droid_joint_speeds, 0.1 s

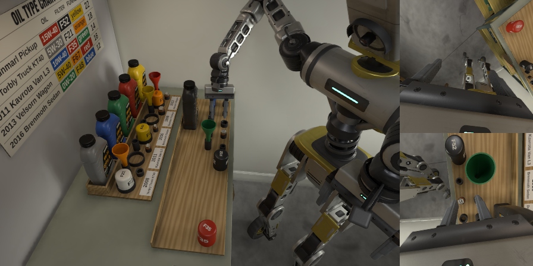R joints 51 117 -89 132 -80 40 -56, 219 -381 139, 18 30 -94, 87 -50 0, 40. L joints 107 59 -82 124 -69 104 -112, 333 216 354, 0 0 -100, 0 -100 0, 110. Torso joints 481. Base. Camera 690 278 812, -36 -62 -69, -86 50 0

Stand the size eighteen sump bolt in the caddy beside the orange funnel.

[-0.25, -0.20, -0.48, -0.07, -0.45, -0.61, 0.09, 0.64, 0.00, 0.00, 0.00, 0.00, 0.00, 0.00, 0.00, 0.00, 0.000, 0.000, 0.000, 0.00]
